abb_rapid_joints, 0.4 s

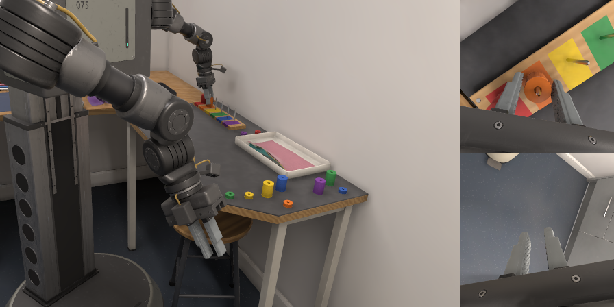R joints 94 24 -123 102 -46 -32 65, 608 -178 91, 52 5 -85, 84 10 53, 21. L joints 98 132 -120 65 -56 17 42, -49 798 45, 25 7 -97, 25 -97 0, 40. Torso joints 735. Base. Camera 918 -718 563, -44 81 -40, 85 51 10
T_ROB_R: MoveAbsJ [93.6,24.3,-122.8,101.8,-46.1,-32.4,65.3], vmax, fine, tool0;
T_ROB_R: g_MoveTo 20.8;
T_ROB_L: MoveAbsJ [97.6,131.8,-119.9,65.1,-55.7,16.5,42.4], vmax, fine, tool0;
T_ROB_L: g_MoveTo 39.9;
Set_torso [735.1];
Set_base [0.0,0.0,0.0];

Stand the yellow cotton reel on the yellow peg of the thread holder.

T_ROB_L: MoveAbsJ [93.7,132.7,-115.3,68.2,-57.5,16.8,44.0], vmax, fine, tool0;
